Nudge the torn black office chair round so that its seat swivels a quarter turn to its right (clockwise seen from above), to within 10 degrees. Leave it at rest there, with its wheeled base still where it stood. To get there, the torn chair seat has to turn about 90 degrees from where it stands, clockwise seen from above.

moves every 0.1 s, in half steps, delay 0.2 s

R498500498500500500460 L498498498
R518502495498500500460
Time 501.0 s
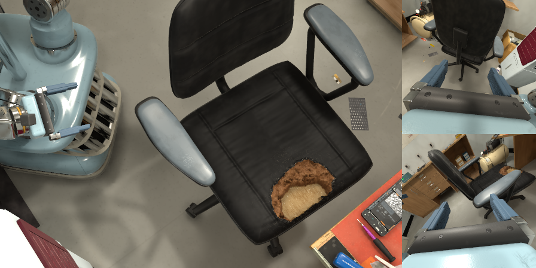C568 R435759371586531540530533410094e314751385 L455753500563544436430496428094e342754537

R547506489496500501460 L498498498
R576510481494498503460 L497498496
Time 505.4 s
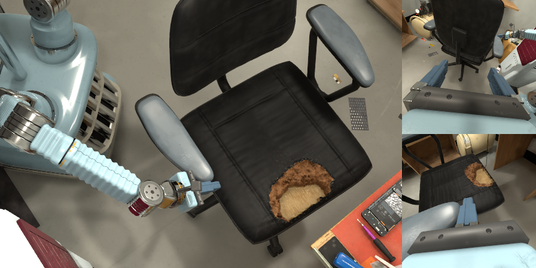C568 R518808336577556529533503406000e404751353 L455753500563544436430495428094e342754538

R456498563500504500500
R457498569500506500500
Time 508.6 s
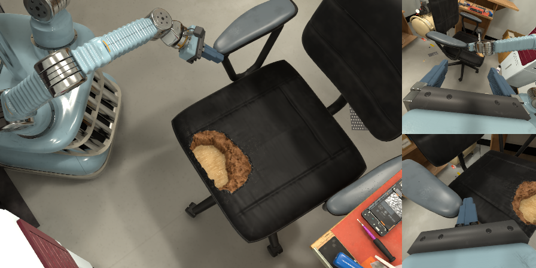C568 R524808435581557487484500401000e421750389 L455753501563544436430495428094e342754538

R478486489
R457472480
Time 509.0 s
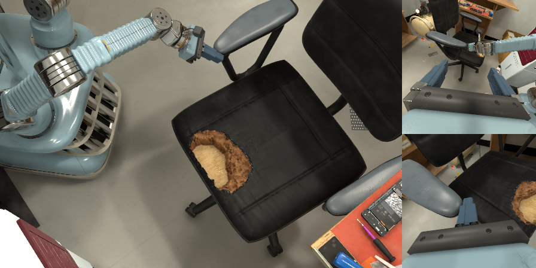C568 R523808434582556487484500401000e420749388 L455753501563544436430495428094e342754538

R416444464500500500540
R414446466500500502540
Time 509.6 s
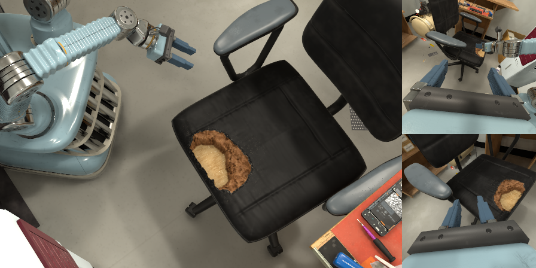C568 R500793425582556487484500401046e397738377 L455753501563544436430495428094e342754538

R467480484
hold
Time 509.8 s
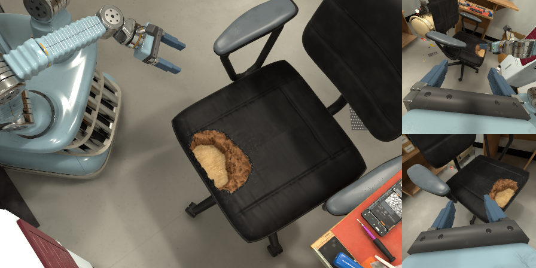C568 R492788422582556487485500401075e388736375 L455753501563544436430495428094e342754538

hold
hold
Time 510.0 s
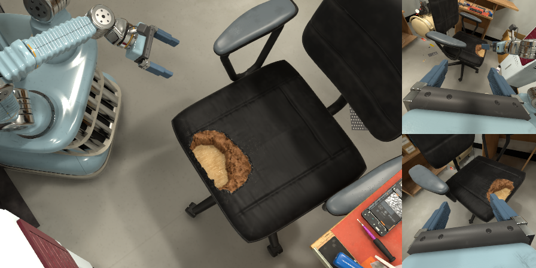C568 R488786421582556487485500401094e383735373 L455753501563544436430495428094e342754538

hold
hold
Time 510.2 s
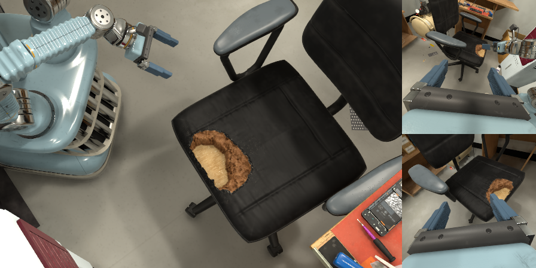C568 R488786421582556487484500401094e383735373 L455753501563544436430495428094e342754538

hold
hold
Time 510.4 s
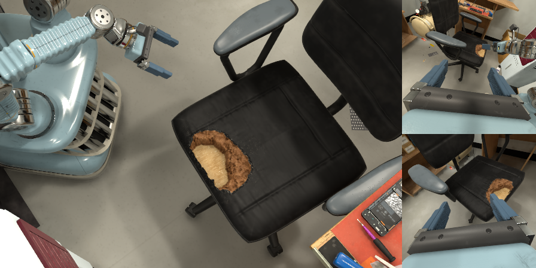C568 R488786421582556487484500401094e383735373 L455753501563544436430495428094e342754538

hold
hold
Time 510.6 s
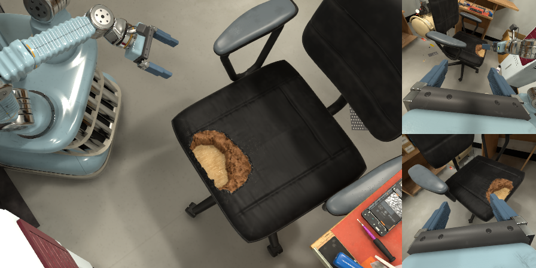C568 R488786421582556487484500401094e383735373 L455753501563544436430495428094e342754538

hold
hold
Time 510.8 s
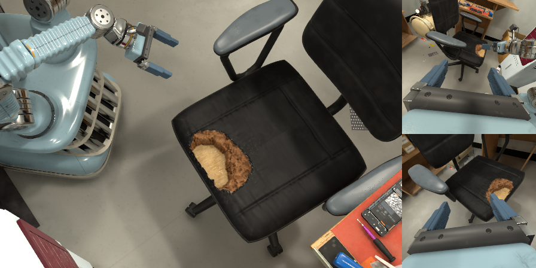C568 R488786421582556487484500401094e383735373 L455753501563544436430495428094e342754538

done
